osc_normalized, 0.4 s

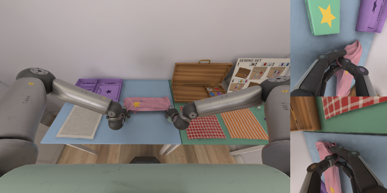R 483 -180 808, 66 0 -75, -75 0 -66, 0, tips 0 -10 143, 23 -12 140, 0 7 149, -23 -6 143. L 482 143 811, 66 0 -75, 75 0 66, 0, tips 0 7 144, 23 10 141, 0 -9 149, -23 5 144. Base. Head 0 52. Camera 130 0 1444, 62 0 -79, 0 -100 0

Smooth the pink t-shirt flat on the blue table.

[-0.027, -0.002, -0.005, -0.001, -0.012, -0.009, 1.00, 0.000, 0.000, 0.000, 0.000, 0.000, 0.000, 0.000, 0.000, 0.000, 0.000, 0.000, 0.000, -0.028, 0.002, -0.002, -0.002, -0.015, -0.004, 1.00, 0.000, 0.000, 0.000, 0.000, 0.000, 0.000, 0.000, 0.000, 0.000, 0.000, 0.000, 0.000, 0.000, 0.000, 0.000, 0.000, 0.000]
